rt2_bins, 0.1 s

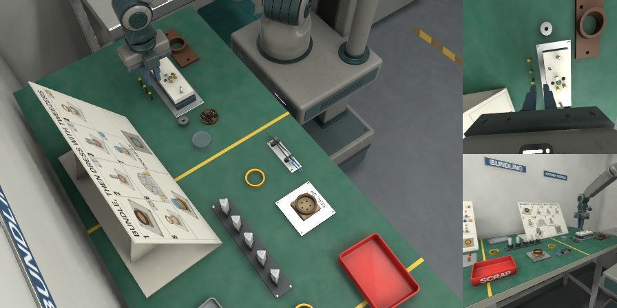R 477 1 75, 0 0 -100, -100 5 0, 14. Camera 697 757 980, -25 -44 -86, -83 56 -5

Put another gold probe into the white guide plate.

0 132 128 121 128 128 149 223
